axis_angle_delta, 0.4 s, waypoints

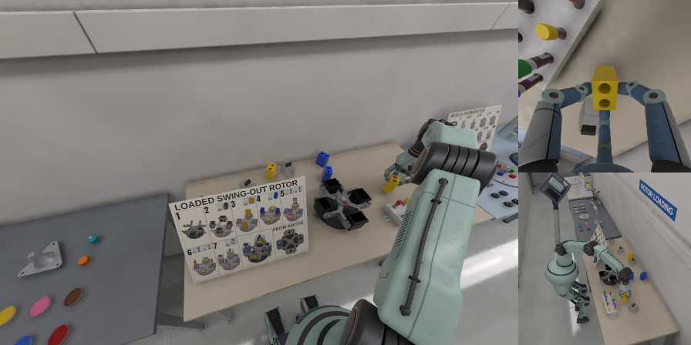R 386 -548 91, 0 -1 -100, 98 18 0, 37, tips 0 -26 147, 23 14 147, -23 13 147. Base. Camera 51 188 683, 66 -18 -73, -27 -96 0

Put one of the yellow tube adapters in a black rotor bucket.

position: 0.5 3.3 7.9; rotation: -0.01 -0.01 -1.00 10.3; gripper: 2.3; thumb: 0.0 0.8 -0.2; index: -0.9 -0.6 -0.4; middle: 0.8 -0.5 -0.3
base: 0.0 0.0 0.0
